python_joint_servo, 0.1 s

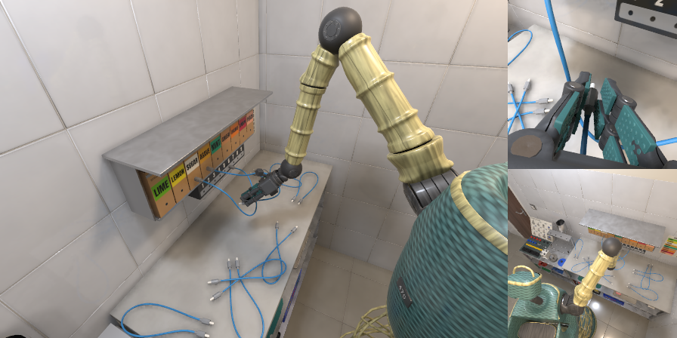R joints 148 27 -24 134 -46 42 -164, 624 -435 233, 77 15 -62, 0 -97 -24, 16. Torso joints 782. Base. Camera 501 319 919, 10 -81 -57, -99 -10 -2
arm.servo_j([2.579, 0.474, -0.423, 2.334, -0.794, 0.739, -2.859])
arm.gripper.move(0.016)
torso.move(0.782)
base.move(0.000, 0.000, 0.000)

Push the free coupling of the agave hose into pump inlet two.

arm.servo_j([2.494, 0.333, -0.400, 2.303, -0.522, 0.832, -2.928])
arm.gripper.move(0.000)
torso.move(0.781)
